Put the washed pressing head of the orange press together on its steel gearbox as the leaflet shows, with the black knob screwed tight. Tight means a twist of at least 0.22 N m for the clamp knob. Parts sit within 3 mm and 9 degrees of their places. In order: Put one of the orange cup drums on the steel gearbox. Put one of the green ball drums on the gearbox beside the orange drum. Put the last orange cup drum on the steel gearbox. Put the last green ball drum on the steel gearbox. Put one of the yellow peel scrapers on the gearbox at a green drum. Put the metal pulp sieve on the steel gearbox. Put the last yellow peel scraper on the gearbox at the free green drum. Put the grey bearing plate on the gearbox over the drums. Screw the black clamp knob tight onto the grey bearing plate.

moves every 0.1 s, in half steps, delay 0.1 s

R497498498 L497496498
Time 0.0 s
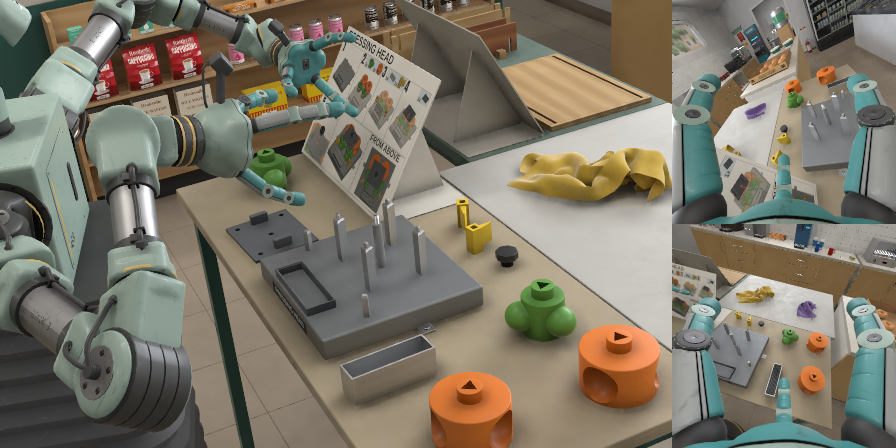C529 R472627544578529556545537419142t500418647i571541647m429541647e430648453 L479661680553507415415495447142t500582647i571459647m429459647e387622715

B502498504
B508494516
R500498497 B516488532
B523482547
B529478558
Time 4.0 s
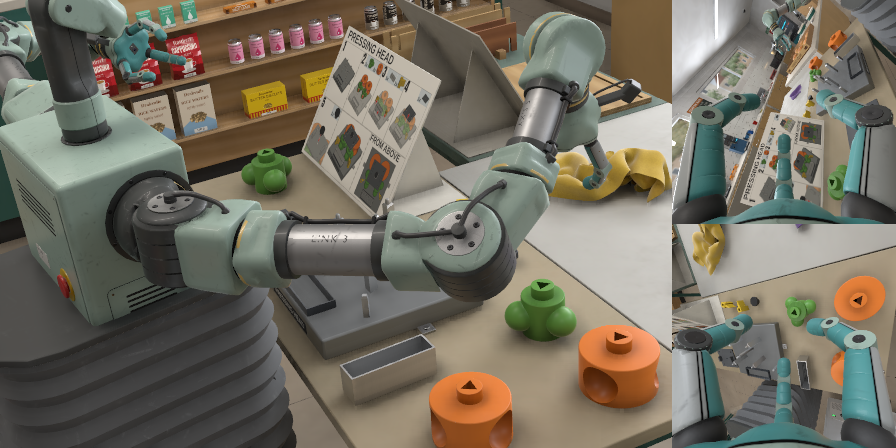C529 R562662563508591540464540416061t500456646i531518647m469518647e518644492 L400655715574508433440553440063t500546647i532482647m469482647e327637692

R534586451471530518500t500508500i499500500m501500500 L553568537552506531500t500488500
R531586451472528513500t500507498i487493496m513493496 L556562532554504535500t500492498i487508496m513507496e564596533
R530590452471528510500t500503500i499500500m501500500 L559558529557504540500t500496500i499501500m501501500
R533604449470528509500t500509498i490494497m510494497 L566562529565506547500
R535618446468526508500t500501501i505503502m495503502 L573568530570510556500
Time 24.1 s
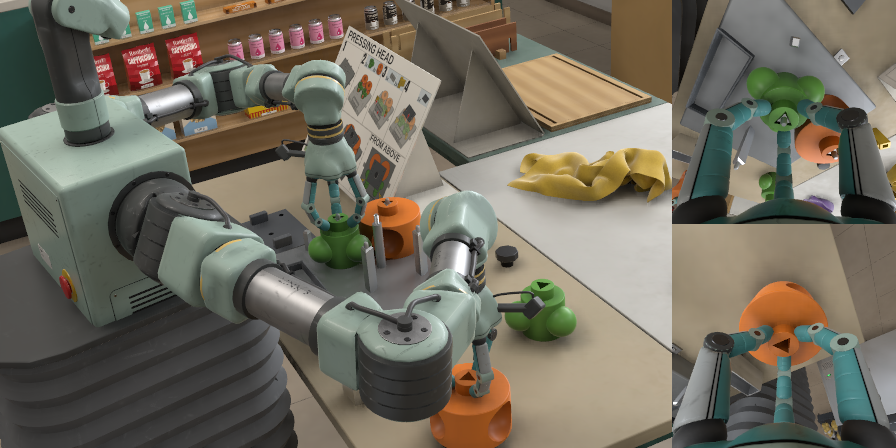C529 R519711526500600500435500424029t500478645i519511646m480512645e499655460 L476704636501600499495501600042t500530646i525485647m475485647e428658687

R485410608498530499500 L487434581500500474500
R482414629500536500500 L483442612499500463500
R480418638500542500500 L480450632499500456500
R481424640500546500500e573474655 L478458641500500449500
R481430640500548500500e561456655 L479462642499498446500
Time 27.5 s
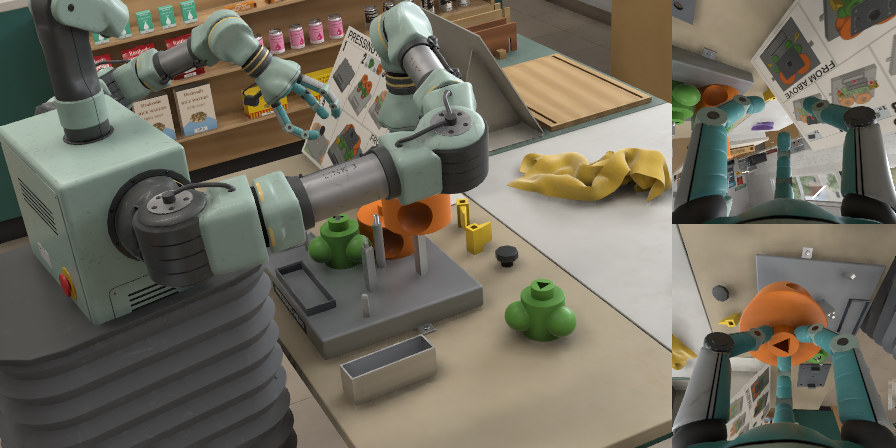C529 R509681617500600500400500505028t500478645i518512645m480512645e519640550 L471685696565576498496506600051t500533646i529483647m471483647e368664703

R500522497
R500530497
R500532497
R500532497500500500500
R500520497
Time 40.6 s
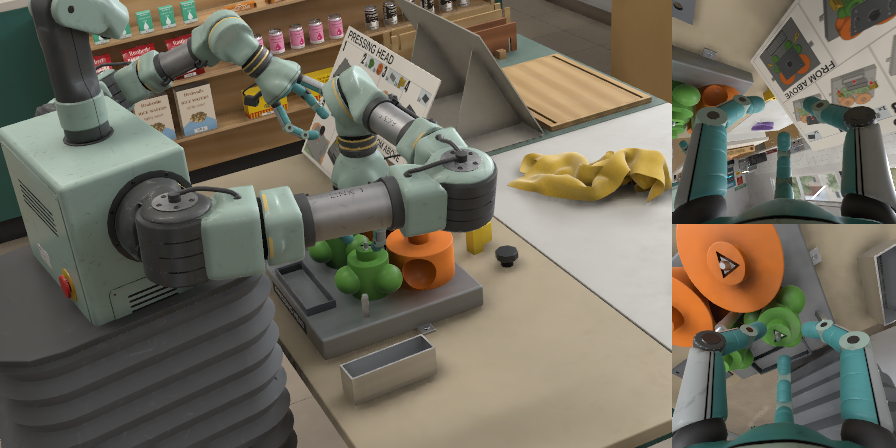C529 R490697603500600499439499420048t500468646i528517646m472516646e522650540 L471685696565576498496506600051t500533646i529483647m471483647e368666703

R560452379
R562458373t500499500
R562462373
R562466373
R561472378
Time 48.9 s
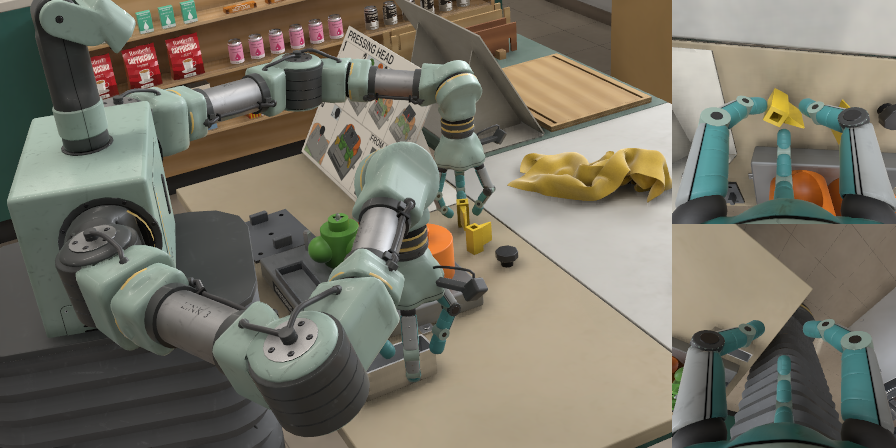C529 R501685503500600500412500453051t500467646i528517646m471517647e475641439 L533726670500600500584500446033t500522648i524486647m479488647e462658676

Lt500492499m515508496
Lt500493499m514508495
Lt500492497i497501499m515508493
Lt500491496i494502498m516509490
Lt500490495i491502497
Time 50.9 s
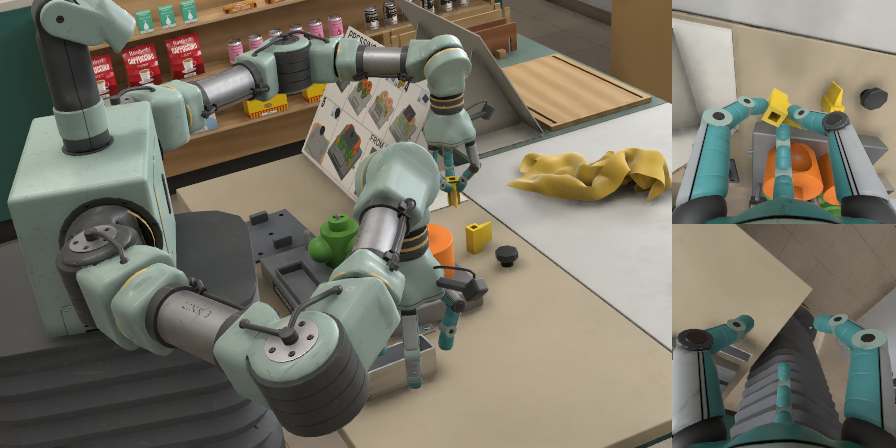C529 R501685503500600500412500453076t500454646i540523646m460523647e475641440 L525708668501600500591499458019t500512646i525486647m491494645e454647685

R483518579500486500500 L369422452499446502500e422482553
R479530603500480500500 L363434450499444502500
R477542622500474500500 L359448449499442502500
R474548630501472498500 L355458448499442502500
R472556631501468498500 L351474446499444502500
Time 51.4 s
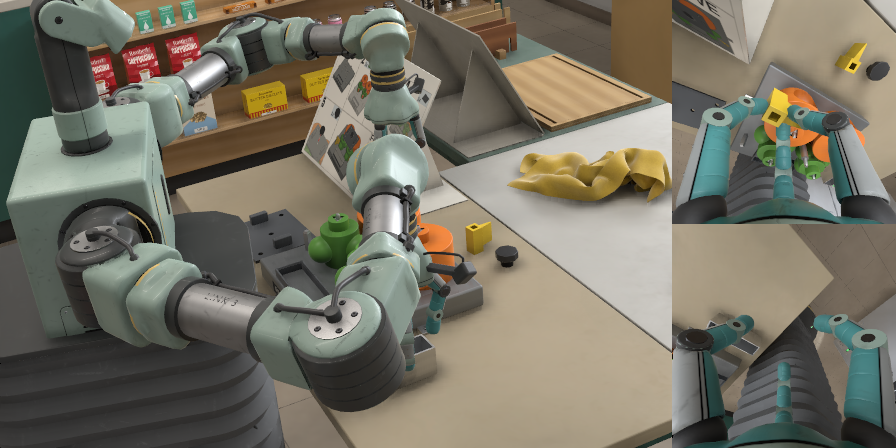C529 R498691522499600499419499442076t500454646i540523646m460523647e489645456 L498694658501600500600499496019t500512646i525485647m491494645e436645695

R472560628501466498500 L350488445499446502500
R475566625501466498500 L354512446499450502500
R474572620500468500500 L363534450499456502500
R477580607502472501500 L397554462499468502500
R481584592503476500500 L433564475498478503500
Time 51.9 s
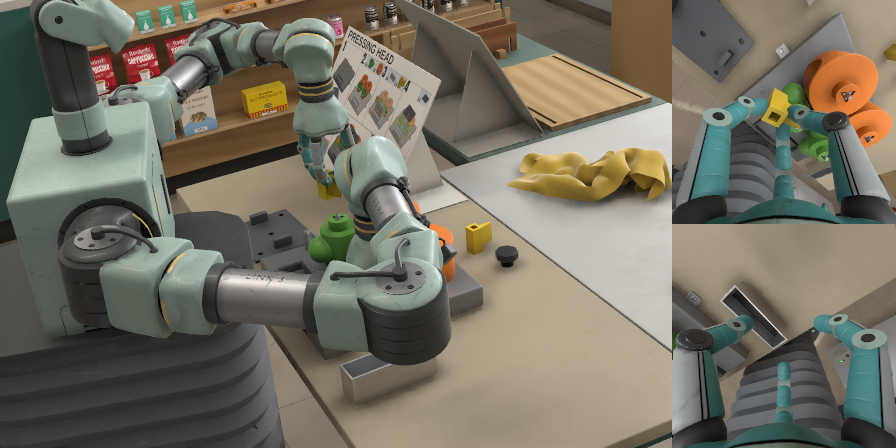C529 R493705549500600499435499424077t500454646i540523646m460523647e501653482 L468695648501600501595498532019t500512646i525485647m491494645e423649701

R487578561503484500500 L468552485498488503500
R491566534501490498500 L486532492
R496542512 L495512493
hold
hold
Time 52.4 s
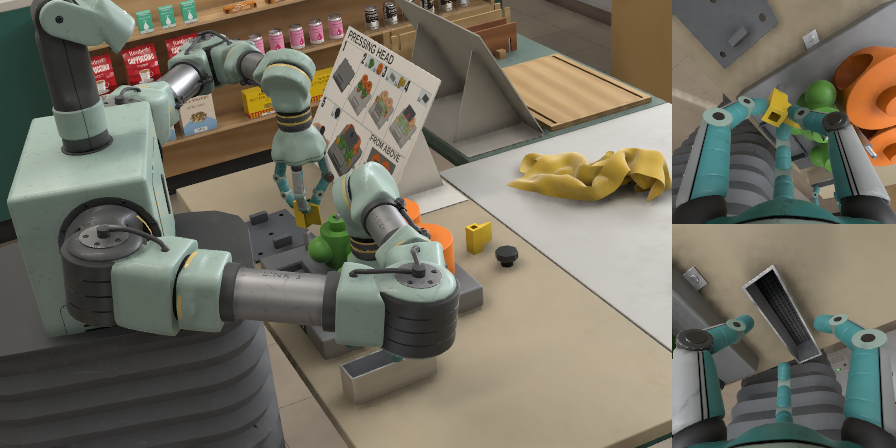C529 R491719560500600500442500418077t500454646i540523646m460523647e502662491 L462704646500600500592500539019t500512646i525485647m491494645e421653701

hold
hold
hold
hold
R499498494
hold
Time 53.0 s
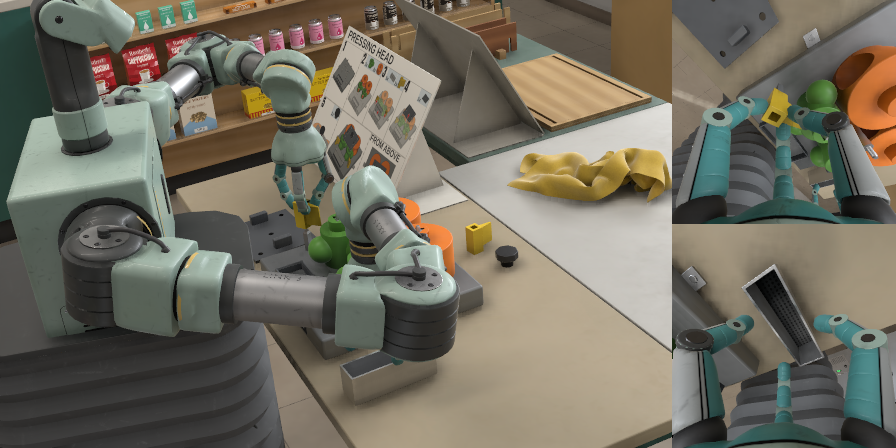C529 R491719560500600500442500418077t500454646i540523646m460523647e502662491 L462704646500600499592500539019t500512646i525485647m491494645e420653701

hold
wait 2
L501500496502498501500
L502504494503496502500
L503508492
L501510493
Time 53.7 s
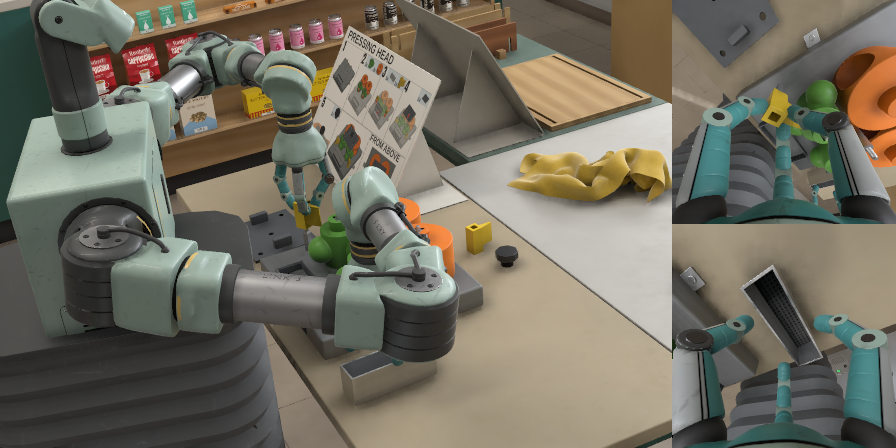C529 R491719560500600500442500418077t500454646i540523646m460523647e502662490 L463704645499600500592501540019t500512646i525485647m491494645e422653701

L498510496
L497510498
L498510499
L498510499
L498510499
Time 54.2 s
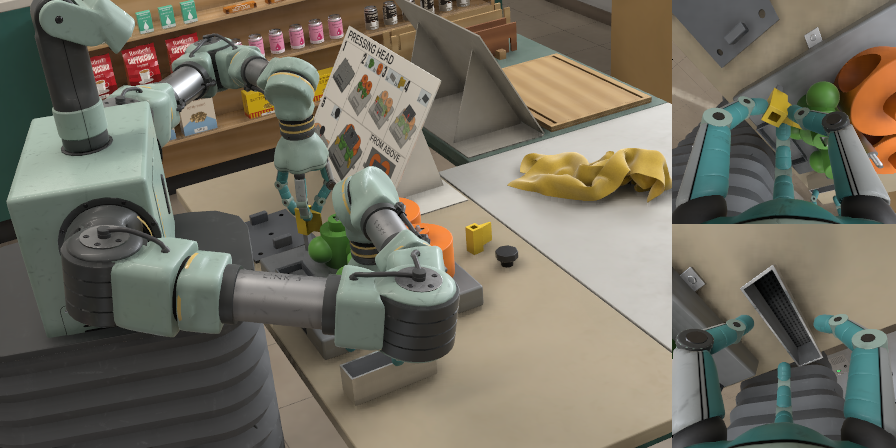C529 R491719560500600500442500418077t500454646i540523646m460523647e502662490 L463707645499600501591501541019t500512646i525485647m491494645e422655701

L497508498
hold
hold
hold
R500516497t500503500i497499500m503498500 L500510497t500500501i498502500
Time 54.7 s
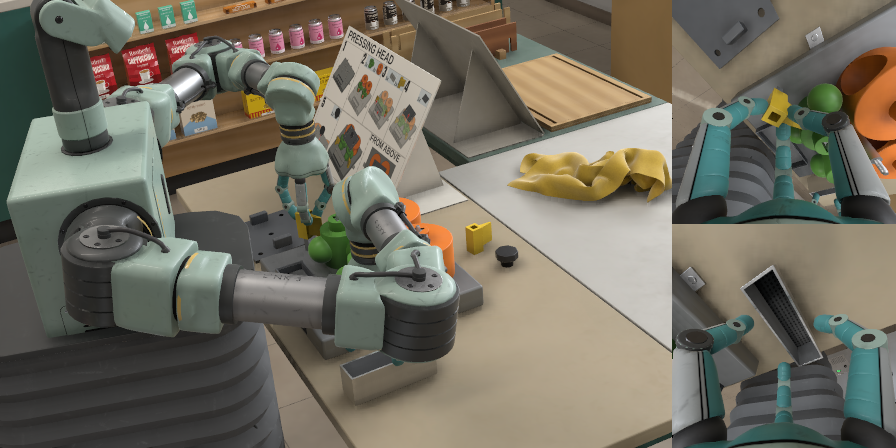C529 R491719560500600500442500418077t500454646i540523646m460523647e502662490 L463709645499600501591501541019t500512646i525485647m491494645e422655701

R501534498502498501500t500505500i496498500m504497500 L500522497i499501500m509506495
R501546498t500505500i496498500m504497500 L498532499t500498500
R501540498t500505500i496498500m504497500 L497530498i496500499m507504496
R497526498t500505500i496498500m505498500 L497526498
Rt500505500i496498500m505498500 L498518499t500497499
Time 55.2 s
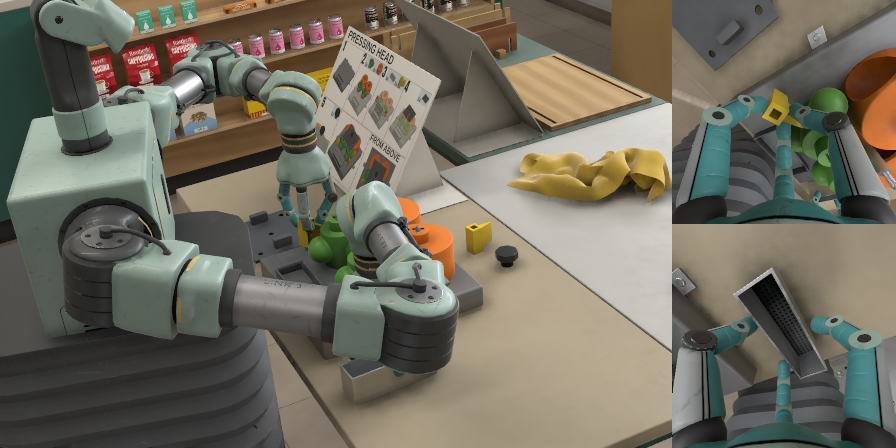C529 R491727560499600500443500418065t500460647i535521646m465520647e501667490 L463714645499600501591501541020t500514648i527486647m492495645e422658701

Rt500505500i496498500m505497500 L498510499
Rt500505500i496498500m505497500
R498498499t500499500i501500500m505497500 L498500499
Rt500499500i501500500m505497500
Rm506497500
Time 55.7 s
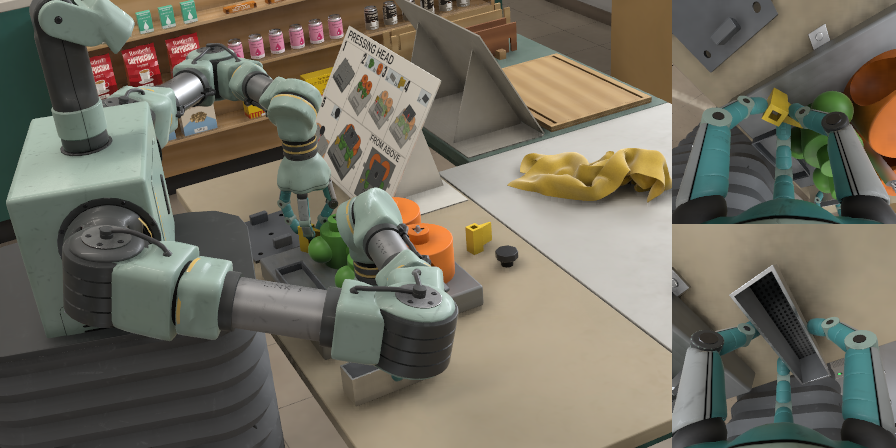C529 R491728560500600500443500418056t500464647i534519647m471516647e501667490 L463716645499600501591501541020t500514648i526485647m491494645e422658701

Rm506498499
Rt500503499i496498499 Lt500498499i498501499m505503497
Rt500507498i490495498m508496496 Lt500499500i499500500m501501500
R498492499t500510497i486492496m512494494 L498498499t500501500i501499500m499500500
R498482499 L497496500t500503500i502499500m498499500
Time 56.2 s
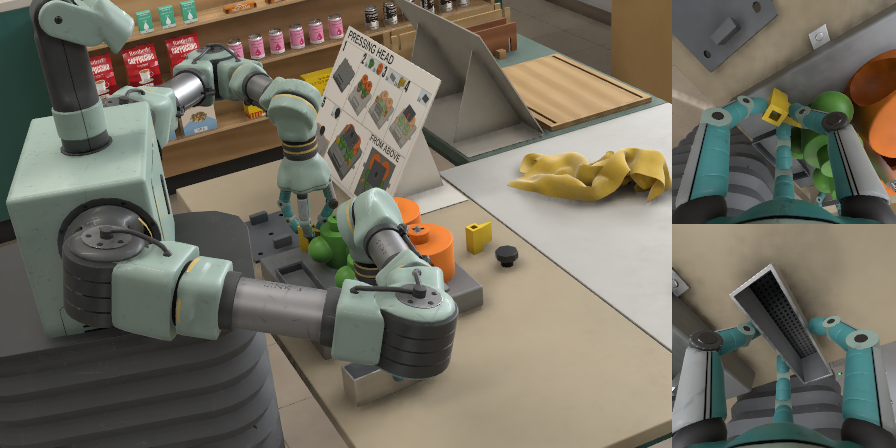C529 R491728560500600500443500418049t500468646i534519646m476512646e501667490 L463716645499600501591501541021t500515648i526485647m491494645e422658701

R498464499500498500500m510497497e503486500 L494488501t500504500i503498500m497498500
R497442500500490500500i486493496m509499498 L494468501t500507500i505497500m494496500
R493418505500480500500t500504499m508500498 L500442500500504497500t500516499i510494499m483491500
R486388517500466500500 L517414501497510488500t500515499m482490501
R476370530500454500500m509501498 L542402502490520474500i504498500m488493501
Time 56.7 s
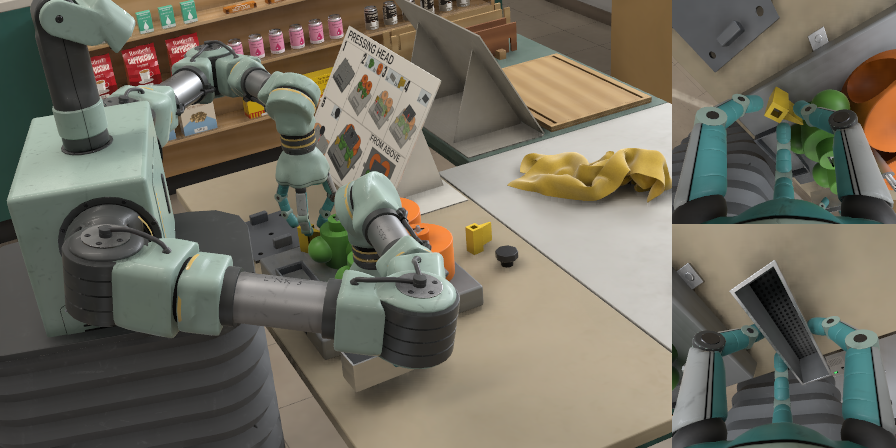C529 R491718560500600500449500414045t500471645i534519646m478509644e502659492 L463710645500600501592500540045t500528648i534480647m479488646e421655701

R464360548501444498500 L573410504483530454500i499501500
R452364564500436500500 L602428507480536435500i496502500
R442374579500428500500 L624454511480542425500i495503500
R434390593500424500500 L637474511487544426500i494503500
R425412604500422500500m509501497e479426629 L644492512499546440500
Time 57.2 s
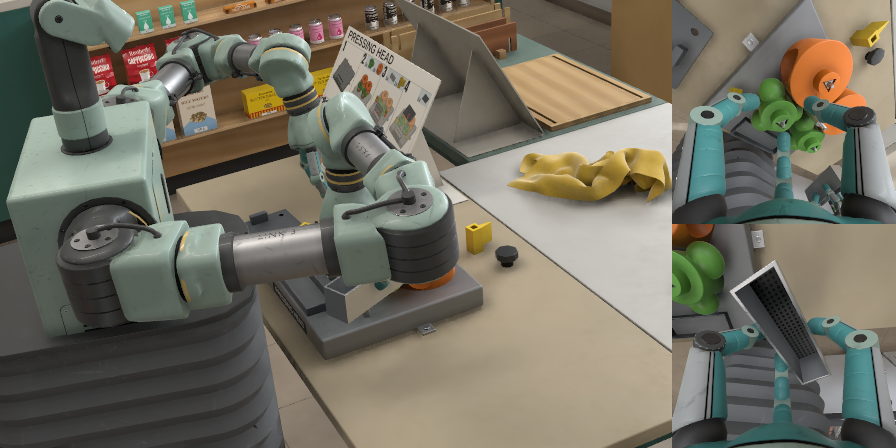C529 R482690573500600500490500400045t500471645i534519646m478509645e503636509 L483695646535592485593468519054t500534647i533481647m471483646e411653703

R418436613500422500500e471442636 L651506510511546463500
R413468620500422500500m509502497e464464642 L655522508527546496500
R417500618500424500500e459486639 L652532505535546523500
R426536602500432500500i487493496 L637538501540542542500
R438562584502440501500 L622540500540538552500
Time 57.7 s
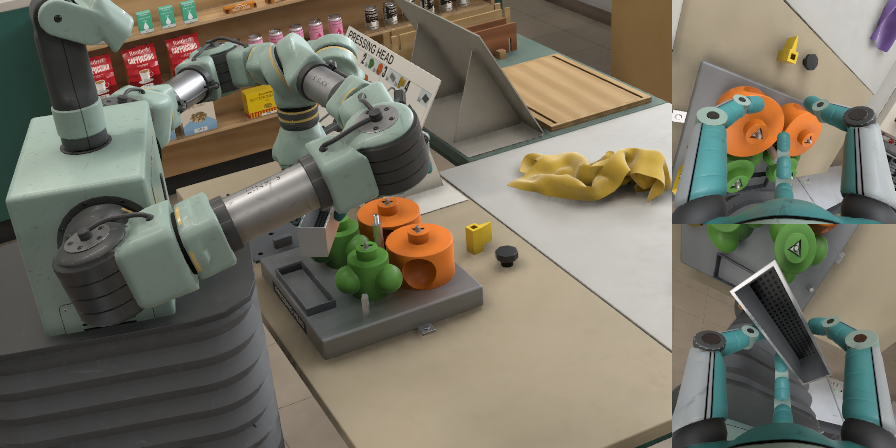C529 R466682598500600499546499411045t500471645i534519646m478509644e496628538 L514698649539590481589458484052t500534647i529483647m471483646e437656695

R450584563503448500500m509502498 L607546498536534551500
R462598544503454500500 L594556498530530546500
R472606532503458500500 L580564499523526539500
R482604519500466500500 L554566499517518526500
R490590510500474500500 L531560499512512514500
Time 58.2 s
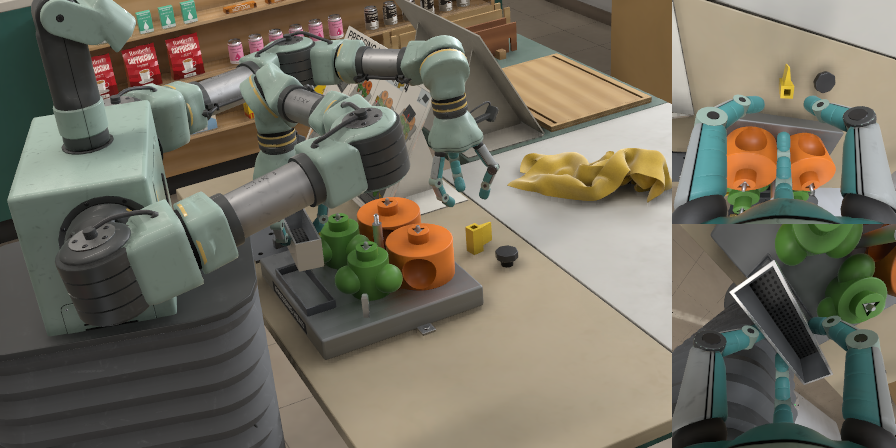C529 R457701610500600500575500433045t500471645i534519646m478510645e492640550 L535711650504600496590495457052t500534647i529483647m471483646e467651672

R495560503i486493496 L511542499
R496532499m508498497
R497512498
R498502496503500500500
Ri486493497m508500498
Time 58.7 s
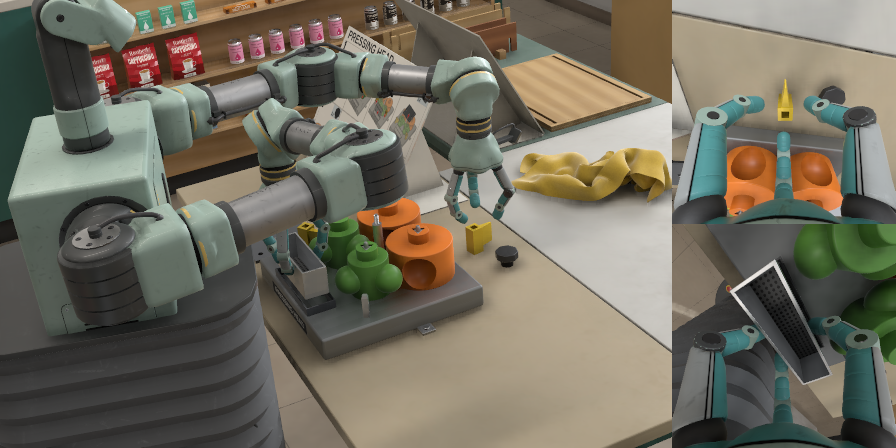C529 R456712611500600499580500440045t500471645i534519646m478508644e492645551 L538718650500600500589500453052t500534647i529483647m471483646e469653668

hold
Ri487493497
hold
R498500496497498498500m509501497
R499502494494498495500
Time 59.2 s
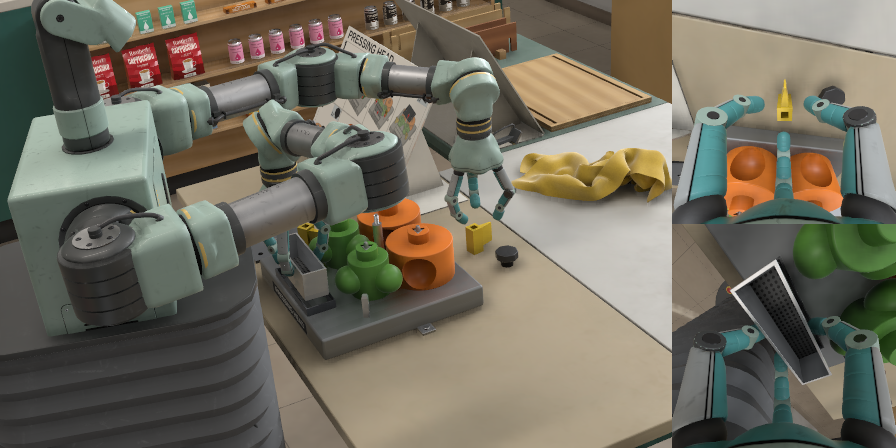C529 R457712611500600500580500440045t500471645i534519646m478508644e492645551 L538718650500600500589500453052t500534647i529483647m471483646e469653668

R501506493492496491500i487492496e492496514
R499508494
R499512494m508501498
R498512499
R498508503
